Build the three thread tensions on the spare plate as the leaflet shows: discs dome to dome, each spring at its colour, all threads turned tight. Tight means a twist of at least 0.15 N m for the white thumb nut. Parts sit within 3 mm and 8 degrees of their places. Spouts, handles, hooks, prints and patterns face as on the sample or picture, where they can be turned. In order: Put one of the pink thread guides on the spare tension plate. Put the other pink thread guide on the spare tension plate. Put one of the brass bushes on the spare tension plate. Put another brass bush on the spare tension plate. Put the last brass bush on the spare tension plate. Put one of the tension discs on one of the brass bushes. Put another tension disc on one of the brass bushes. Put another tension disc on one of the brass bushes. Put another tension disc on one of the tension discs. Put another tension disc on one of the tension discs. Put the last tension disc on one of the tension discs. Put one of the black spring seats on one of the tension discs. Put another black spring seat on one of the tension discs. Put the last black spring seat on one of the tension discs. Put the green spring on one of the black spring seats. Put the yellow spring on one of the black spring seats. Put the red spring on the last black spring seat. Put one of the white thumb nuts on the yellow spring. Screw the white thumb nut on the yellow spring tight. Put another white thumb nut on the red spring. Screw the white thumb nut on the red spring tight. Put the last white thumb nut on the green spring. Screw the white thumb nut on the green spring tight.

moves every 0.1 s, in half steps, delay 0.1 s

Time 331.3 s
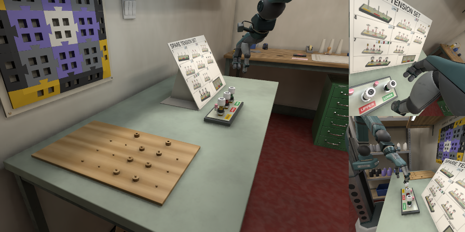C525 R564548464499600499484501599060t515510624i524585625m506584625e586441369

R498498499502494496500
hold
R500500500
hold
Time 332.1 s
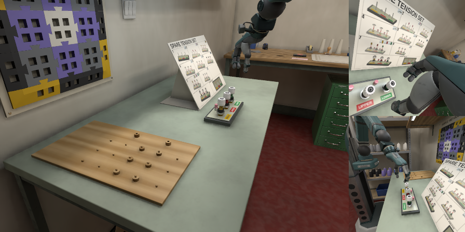C525 R564547464500600500481500598060t515510624i524585625m506584625e586440368

hold
hold
hold
hold
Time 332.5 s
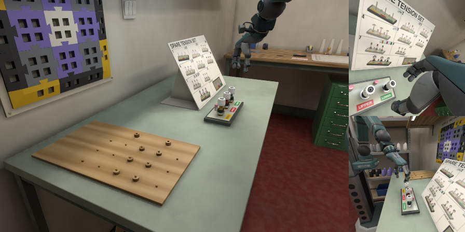C525 R564547464500600500481500598060t515510624i524585625m506584625e586440368

done
